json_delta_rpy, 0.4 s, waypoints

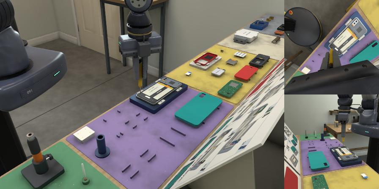R 460 129 99, 0 0 -100, 75 66 -1, 11. Base. Camera 713 -456 449, -33 77 -55, 92 38 -1

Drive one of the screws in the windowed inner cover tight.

{"arm": {"position": {"x": -2.9, "y": 0.0, "z": -1.4}, "rotation": {"roll": 0.3, "pitch": -0.2, "yaw": -53.6}, "grip": 0.00}, "base": {"forward": 0.0, "left": -0.2, "turn_left": 0.0}}
